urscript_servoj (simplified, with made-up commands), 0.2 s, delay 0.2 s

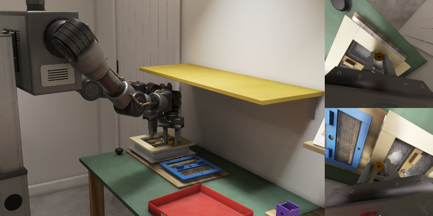R joints 40 -13 -15 47 -5 -89 -5, 618 -55 857, 0 0 -100, -50 86 0, 41. L joints 41 -10 -11 47 2 -90 -58, 638 118 860, 0 0 -100, 94 33 0, 25. Torso joints 878. Base. Camera -462 -1445 1456, 58 78 -24, 80 -60 0
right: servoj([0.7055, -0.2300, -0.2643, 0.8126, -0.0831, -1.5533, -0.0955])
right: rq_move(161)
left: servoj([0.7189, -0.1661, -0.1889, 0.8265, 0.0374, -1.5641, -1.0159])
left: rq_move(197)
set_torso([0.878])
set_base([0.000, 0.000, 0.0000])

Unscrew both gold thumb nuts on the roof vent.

right: servoj([0.7037, -0.2290, -0.2664, 0.8201, -0.0861, -1.5580, -0.0975])
left: servoj([0.7473, -0.2246, -0.2009, 0.7549, 0.5281, -1.5256, -0.5324])
left: rq_move(252)
set_torso([0.877])
set_base([0.000, 0.000, -0.0002])
